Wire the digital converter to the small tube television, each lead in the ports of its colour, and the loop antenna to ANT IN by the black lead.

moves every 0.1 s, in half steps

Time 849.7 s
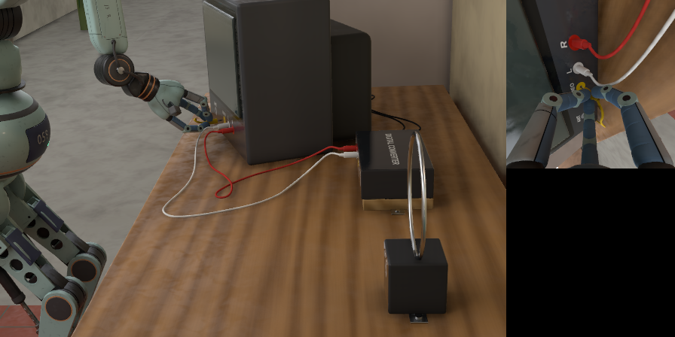C521 R459626673573560532432564536005t500491644i511503646m489503646e398504667

R506504507t500501500
R506502507498500500500
R506500507484500496500m508499497
R504498507471500491500i492499497
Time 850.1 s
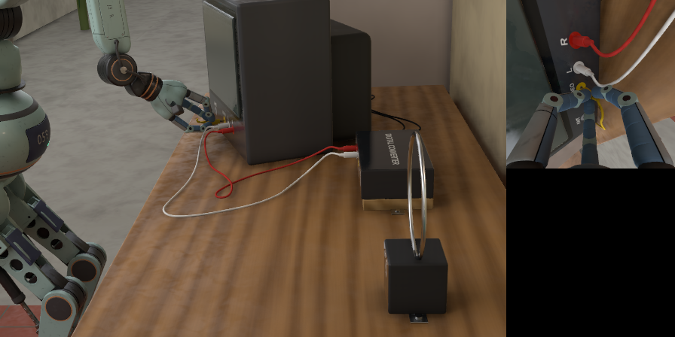C521 R460627675574560530433566533005t500492644i511504646m489503646e399504669

R501498506464500489500m508498497
R503498505465500490500i492498497
R503500503476500494500
hold
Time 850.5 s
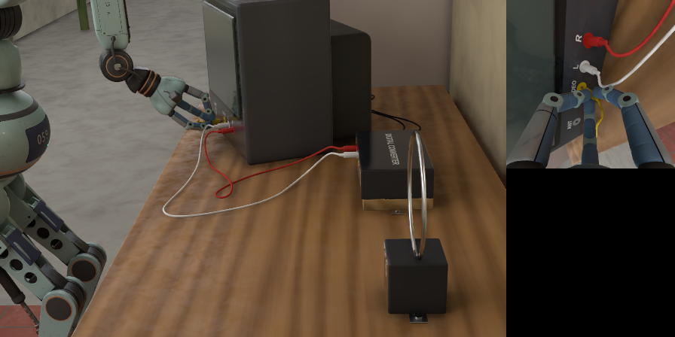C521 R460626675578561516437576516005t500492644i511506647m490503646e400502674

hold
Rt500501500
hold
R504498499509500502500i492496496
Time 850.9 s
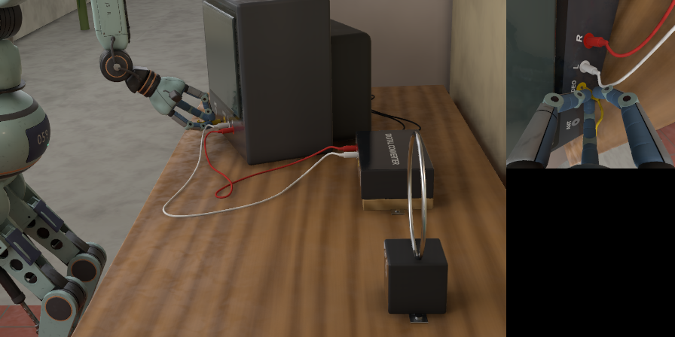C521 R460626675578561516437576516005t500493645i511505647m490503646e400502674

R505498497524500506500m508498497
R507500494535500510500i491496496
R507502494538500511500
R507502496538500511500
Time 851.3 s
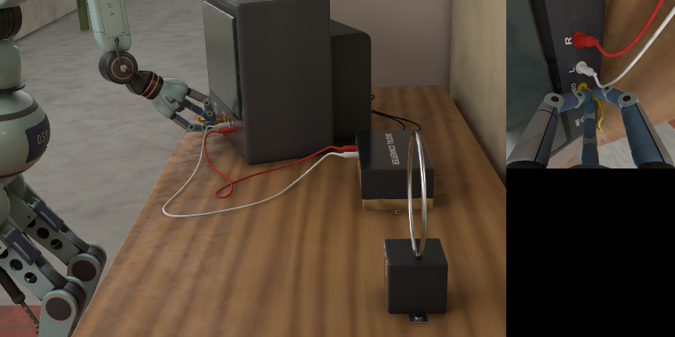C521 R461626675574561530432566534004t500493645i512505647m490504646e399503670

R507502496538498511500
R507504496540498510500
R507504496540500510500
R505504497531500509500
